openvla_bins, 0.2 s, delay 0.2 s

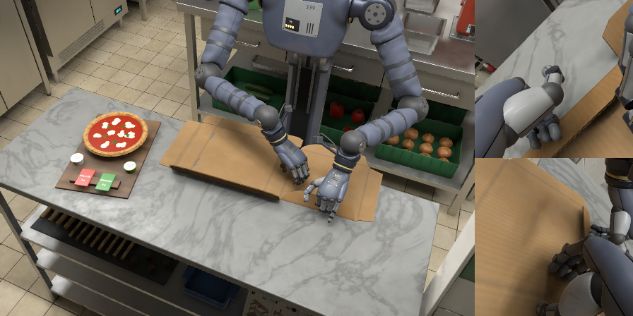R 178 48 1518, -2 69 73, 82 43 -38, 43, tips 15 18 125, 21 75 125, 4 77 125, -12 77 122, -28 79 110. L 258 151 1433, -4 73 68, 54 -56 63, 0, tips 54 -91 69, 20 -32 104, 5 -37 105, -10 -35 100, -28 -90 109. Base. Camera 1149, 1 -69 -72

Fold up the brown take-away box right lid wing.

128 128 128 128 128 128 136 128 128 128 128 129 129 128 128 129 128 128 128 128 128 128 128 128 128 128 128 128 0 128 128 128 128 123 132 128 128 128 128 128 128 128 128 128 128 128 128
